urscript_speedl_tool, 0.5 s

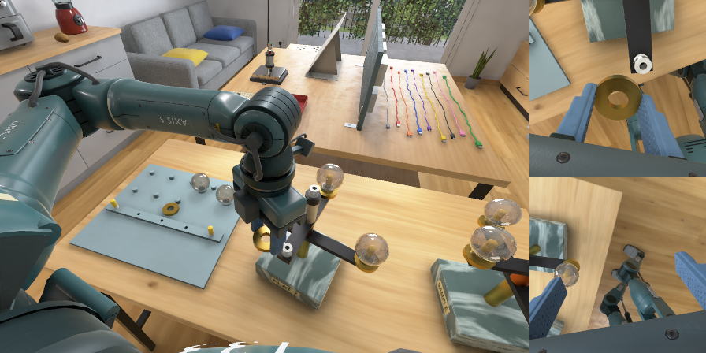R 530 212 -24, 0 100 -1, 18 -1 -98, 110. L 3 353 248, 0 100 0, 58 0 -81, 42. Base. Head 28 42. Camera 583, 0 67 74, 100 0 0

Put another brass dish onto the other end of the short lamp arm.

speedl(in_tool([0.000, 0.000, 0.000, 0.00, 0.00, 0.00]), a=5) # right
rq_move(0) # right
speedl(in_tool([0.059, 0.037, 0.034, -0.02, -0.01, 0.00]), a=5) # left
rq_move(165) # left
set_base([0.000, 0.000, 0.000])
set_head([0.00, 0.00])
